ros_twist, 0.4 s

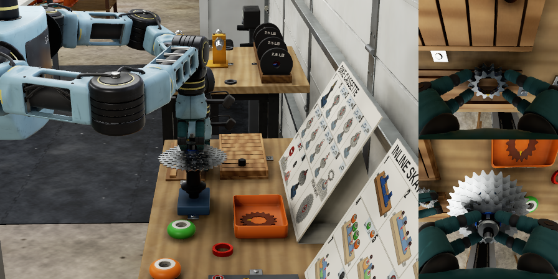R 442 -53 131, 0 0 -100, 0 -100 0, 17, tips 19 -17 109, 19 17 109, -19 16 109, -19 -16 109. L 449 141 12, 0 0 -100, 0 -100 0, 45, tips 19 31 115, 19 -31 115, -19 -32 115, -19 31 115. Base. Camera 502 -1459 682, -1 94 -35, 100 1 -2

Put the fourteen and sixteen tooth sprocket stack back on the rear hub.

right_twist: {linear: {x: 0.001, y: 0.000, z: 0.004}, angular: {x: 0.00, y: 0.00, z: 0.00}}
right_gripper: {position: 0.014}
right_thumb: {thumb_x: 0.000, thumb_y: -0.003, thumb_z: 0.001}
right_index: {index_x: 0.000, index_y: 0.009, index_z: 0.004}
right_middle: {middle_x: 0.000, middle_y: 0.010, middle_z: 0.003}
right_ring: {ring_x: 0.000, ring_y: -0.006, ring_z: 0.003}
left_twist: {linear: {x: 0.000, y: -0.001, z: 0.010}, angular: {x: 0.00, y: 0.00, z: 0.00}}
left_gripper: {position: 0.030}
left_thumb: {thumb_x: 0.000, thumb_y: -0.010, thumb_z: -0.004}
left_index: {index_x: 0.000, index_y: 0.011, index_z: 0.000}
left_middle: {middle_x: 0.000, middle_y: 0.018, middle_z: -0.007}
left_ring: {ring_x: 0.000, ring_y: -0.016, ring_z: -0.003}
cmd_vel: {linear: {x: 0.000, y: 0.000}, angular: {z: 0.000}}
